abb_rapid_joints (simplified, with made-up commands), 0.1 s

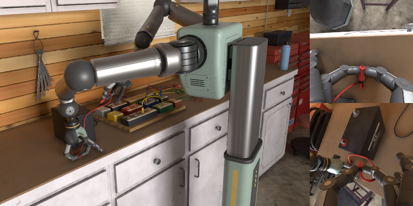R joints 117 4 -115 118 -42 -27 -72, 494 146 212, 51 46 -73, 16 -88 -44, 5, tips 0 -14 144, 23 78 145, 0 9 146, -23 78 145. L joints 86 58 -110 96 -65 2 15, 489 352 0, -4 -10 -99, 37 92 -11, 5, tips 0 14 127, 23 -89 140, 0 -9 130, -23 -91 138. Torso joints 833. Base. Camera -381 1207 658, 47 -82 -33, -87 -50 -2
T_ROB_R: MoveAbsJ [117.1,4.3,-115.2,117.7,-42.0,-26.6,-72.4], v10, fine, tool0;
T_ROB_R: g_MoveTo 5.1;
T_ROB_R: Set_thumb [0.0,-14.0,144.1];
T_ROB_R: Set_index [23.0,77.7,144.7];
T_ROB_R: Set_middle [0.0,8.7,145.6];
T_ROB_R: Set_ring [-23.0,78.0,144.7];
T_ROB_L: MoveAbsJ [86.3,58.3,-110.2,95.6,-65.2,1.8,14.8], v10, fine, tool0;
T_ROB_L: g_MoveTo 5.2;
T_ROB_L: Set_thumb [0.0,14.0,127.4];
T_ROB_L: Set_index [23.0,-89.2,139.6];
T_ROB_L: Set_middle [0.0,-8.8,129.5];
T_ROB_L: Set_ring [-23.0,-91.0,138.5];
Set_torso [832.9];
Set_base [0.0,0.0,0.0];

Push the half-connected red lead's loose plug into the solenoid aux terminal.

T_ROB_R: g_MoveTo 0.0;
T_ROB_R: Set_thumb [0.0,9.3,132.0];
T_ROB_R: Set_middle [0.0,-24.5,124.6];
T_ROB_R: Set_ring [-23.0,77.6,144.9];
T_ROB_L: MoveAbsJ [86.2,58.2,-110.2,95.5,-65.1,2.0,14.7], v10, fine, tool0;
T_ROB_L: g_MoveTo 0.0;
T_ROB_L: Set_thumb [0.0,6.7,123.9];
T_ROB_L: Set_index [23.0,-80.7,143.8];
T_ROB_L: Set_middle [0.0,3.2,121.9];
T_ROB_L: Set_ring [-23.0,-85.0,141.5];
